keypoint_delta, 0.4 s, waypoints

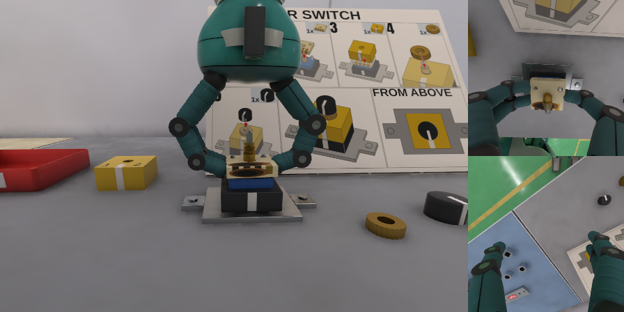R 391 -71 156, 0 100 0, -89 0 45, 126, tips 0 -75 146, 12 74 147, -12 74 147. L 13 70 212, 0 100 0, 100 0 3, 42, tips 0 32 130, 12 -27 131, -12 -27 131. Base. Camera 105, 0 24 97, 100 0 0

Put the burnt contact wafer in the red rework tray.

R500500500 L493447502486501499515501500t500495499i500504498m500503498 B500500500
